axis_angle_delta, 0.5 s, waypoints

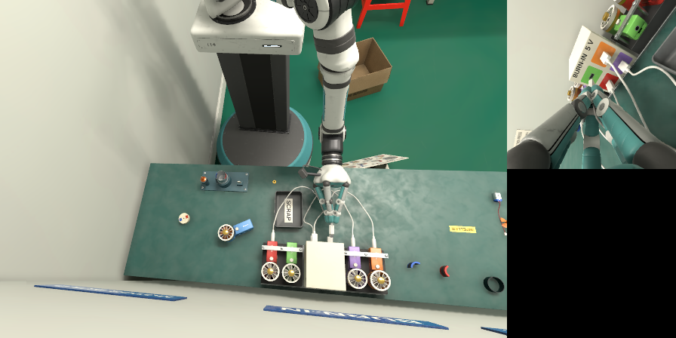R 588 354 892, 97 8 -21, -22 44 -87, 0, tips 0 -7 150, 9 -3 151, 6 7 151, -4 6 151, -10 -3 152. Base. Camera 775 255 1681, -36 -18 -92, -16 98 -13

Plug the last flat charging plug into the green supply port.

position: 0.8 0.2 -0.2; rotation: -0.97 -0.09 0.21 45.6; gripper: 0.8; thumb: 0.0 1.5 -0.8; index: -2.1 0.7 -1.1; middle: -1.4 -1.8 -1.1; ring: 1.2 -1.7 -1.0; little: 2.2 0.6 -1.1
base: 0.0 0.0 0.0
